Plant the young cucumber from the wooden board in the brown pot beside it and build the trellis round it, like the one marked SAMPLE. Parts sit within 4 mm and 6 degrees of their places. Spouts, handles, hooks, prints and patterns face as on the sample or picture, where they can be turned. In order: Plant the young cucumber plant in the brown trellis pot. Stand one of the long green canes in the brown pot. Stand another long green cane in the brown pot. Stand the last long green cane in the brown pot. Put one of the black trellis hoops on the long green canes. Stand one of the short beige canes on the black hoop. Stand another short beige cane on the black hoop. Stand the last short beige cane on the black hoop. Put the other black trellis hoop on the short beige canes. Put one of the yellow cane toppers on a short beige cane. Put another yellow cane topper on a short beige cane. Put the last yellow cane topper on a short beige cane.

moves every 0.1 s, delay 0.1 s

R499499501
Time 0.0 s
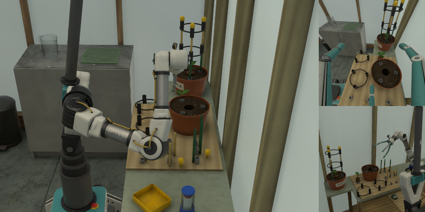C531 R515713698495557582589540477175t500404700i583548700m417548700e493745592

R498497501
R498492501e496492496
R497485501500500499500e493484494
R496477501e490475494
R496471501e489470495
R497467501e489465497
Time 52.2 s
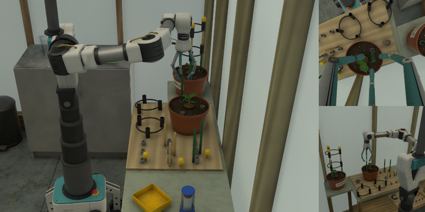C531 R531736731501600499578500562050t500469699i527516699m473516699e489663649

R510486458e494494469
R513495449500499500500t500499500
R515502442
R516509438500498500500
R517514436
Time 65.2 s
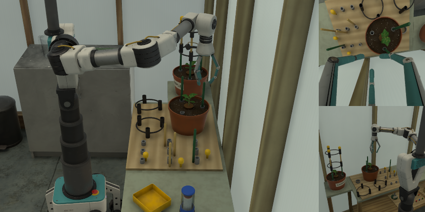C531 R552728694500600500565500576053t500468699i528516699m471516700e485662633

R485523438e480513447
R485526439e478516449
R485528439499499500500e476515451
R486529439
R486530440499499500500
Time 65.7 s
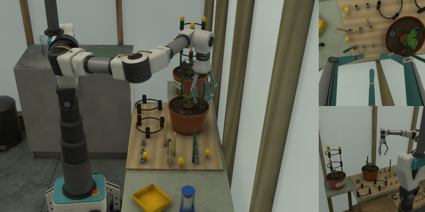C531 R546738669500600500564500577053t500468699i528516699m471516700e476667612

R486530441500498500500
R487528446
R488525452
R490519463
R493514474
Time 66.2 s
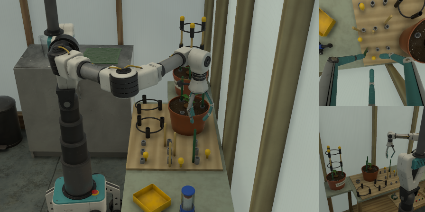C531 R541749646500600500563500578053t500468699i528516699m471516700e466674596

R495508485
hold
hold
hold
hold
R499504501t500506500i495497500m505497500e501499501
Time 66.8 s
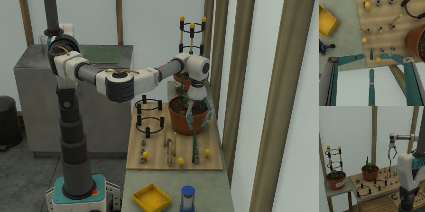C531 R540753641500600500562500578053t500468699i528516699m471516700e462676592

R499511500t500511500i490494500m510494500
R499520500t500512500i490494500m511494500
R499526500t500512500i490494500m511494500
R499526500t500512500i490494500m511494500
R499522500t500503499i497498499m504498499
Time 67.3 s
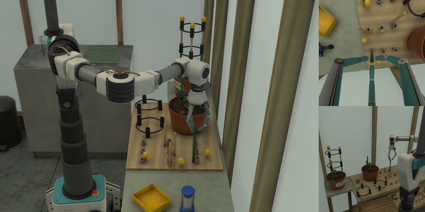C531 R540759641500600500563500578021t500484700i515509699m485508700e462677592

R499513501t500508497i489493496m512493496
Rt500503500i497498500m503499500
R499502501t500505499i494497498m506496498
Rt500511496i486492494m514492494
Rt500517493i478487490m522487489
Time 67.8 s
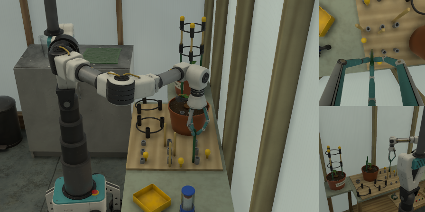C531 R540764641500600500563500578008t500490699i509505698m491505699e462679592

Ri479488490
Rt500515494
R498499501
R498494502m522488490
R497486504
R496474511
R493464518
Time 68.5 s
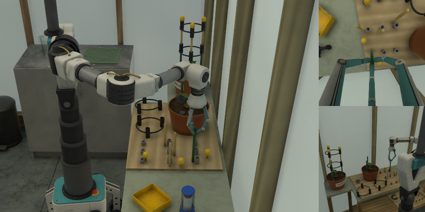C531 R540762641500600500563500578006t500491698i509505698m492505698e462679592

R490456528e505482507
R488451537e508478511
R487448543
R485448547
R485451551
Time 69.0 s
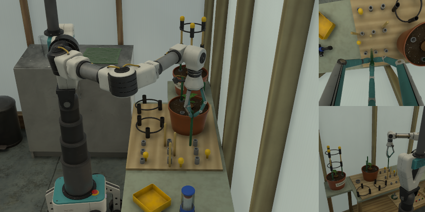C531 R537744654500600500563500578006t500491698i509505698m492505698e464672595

R486454554
R486460558e518480529
R487466561e520480534
R488475565e521482538
R490484566500500501500e522488541
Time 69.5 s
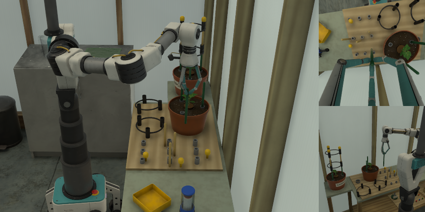C531 R532728676500600500563500578006t500491698i509505698m492505698e471663605

R491495563e520493539
R493503556e518498536
R494507544
R496507532i478489490m522489489
R497505519
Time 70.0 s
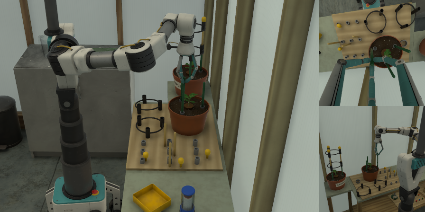C531 R530727698499600499563501578006t500491698i509505698m492505698e480660621

hold
hold
hold
hold
R499503501501500499500i477488489m524488488
R499508500502500498500
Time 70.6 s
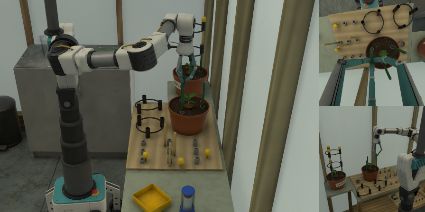C531 R530729701499600500563501578006t500491698i509505698m492505698e481660624

R499512500
R499513500
R499515501
R499517502
R499520501
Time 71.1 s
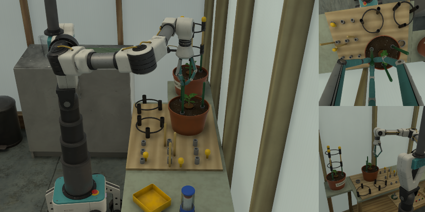C531 R530733701501600501563498578006t500491698i509505698m492505698e481663622

R498525501
R498530500t500516494i478487490m522486490
R499532500e501511498
R498530500e501511498
R498528500
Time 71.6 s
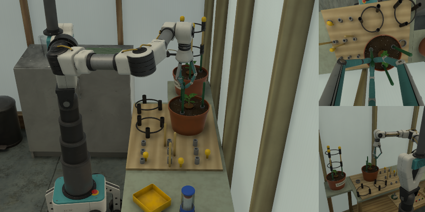C531 R530738702502600502563497578006t500492697i509506697m492505697e482666622

R497527499
R498527499
R498526499
R497525500
R497522500
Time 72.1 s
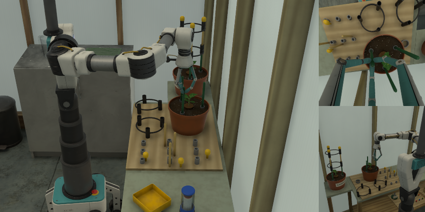C531 R530745702502600502563497578006t500492697i509506697m492505697e482669622

hold
hold
hold
R498512500t500508498i489493497m512493496
R498507500t500500501i500500501m500500501
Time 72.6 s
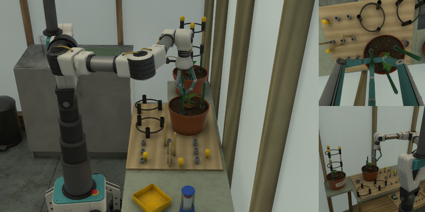C531 R530746702502600502563497578006t500492697i508505697m492505697e482670622

R498502500t500499500i501500500m499500500
R498495500t500498500i501500500m499501500
R497490501t500498499i500500499
R497490501
R498490501
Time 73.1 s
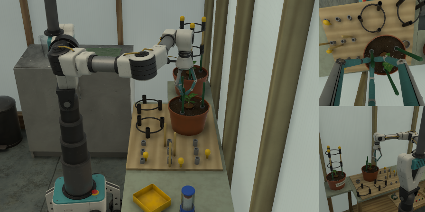C531 R530746701501600502563498578011t500489697i511507697m489506698e482669622

R499487502499500500500
R499480502m500500499
R499475503e499487503
R499475502499500500500i499500500
R499479502
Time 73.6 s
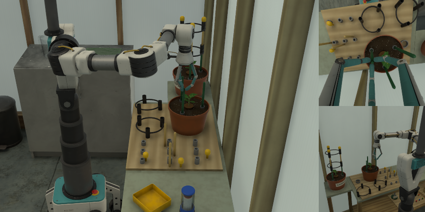C531 R530739702501600501563499578012t500489696i511506697m489506697e482667622

R499486502499500501500t500498501i501501501m498501501
Rt500496502i503502502m496502502
R499496501t500495503i504502502m496502502
Rt500496502
hold
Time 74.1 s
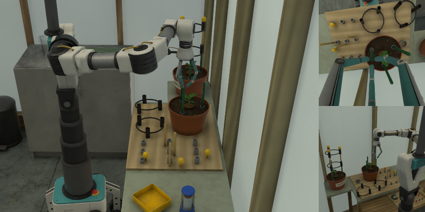C531 R530735702500600500563500578020t500484699i514508699m486508699e482664624

Rt500499500i501500500m499501500
Rt500503500i498499500m502499500
Rt500505500i497498500m504498500
Rt500505500i497498500
Rt500505500i497498500m504498500
Rt500505500i496498500m504498500
Rt500505500m504498500
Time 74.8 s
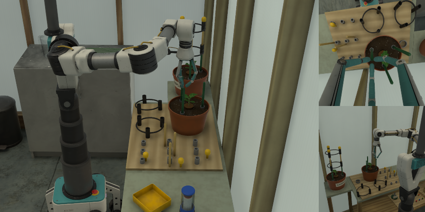C531 R530735702500600500563500578012t500489699i511506699m489506699e482663624

Rt500505500i496498500m504498500
Rt500505500i497498500m504498500
Ri497498500m504497500
Ri496498500m504497500
R499500501i496497500
R499503501t500504499i497498499m504497498
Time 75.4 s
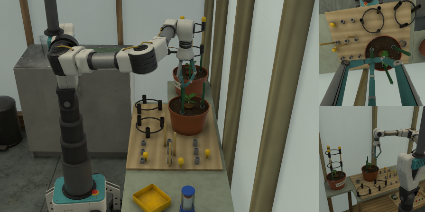C531 R530735702500600500563500578000t500495700i506504700m495504700e482664624

R499507501t500507498i494496497m507495497
R498510501
R498511501
R498512501
R498515501t500515493i483490492m518489491
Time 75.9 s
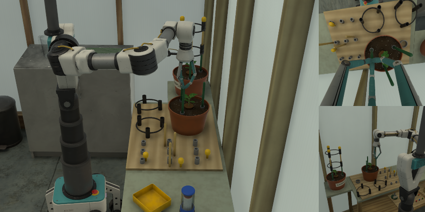C531 R530737702500600500563500578000t500496700i506504700m495503700e482665623

R499519501t500524488i471483484m530482483
R499522501t500525489
R499522500t500519493i478487489m524485489
Rt500514495i484491493m517489493
Rt500508498i491494497m510493497
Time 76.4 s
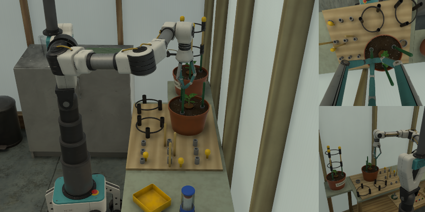C531 R530738702502600500563498578000t500497698i505503699m495504699e482666623

hold
hold
R499516500t500499501i498498500m503497500
R499511500t500464509i530516508m471516508
R499505500t500424506i563536506m437535506
R498500500t500418505i568539498m427541498
